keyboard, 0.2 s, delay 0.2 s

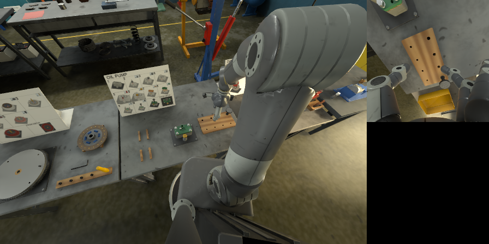R 206 648 456, 0 100 -1, 15 1 99, 76, tips 0 -56 176, 30 125 157, 0 43 178, -30 122 160. Base. Head 8 60. Camera 791, 0 87 50, 100 0 0

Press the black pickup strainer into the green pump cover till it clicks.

> d39 f8 w20 x23 thumb 0 4 -1 index 0 -3 3 middle 0 -16 -3 ring 0 -4 3
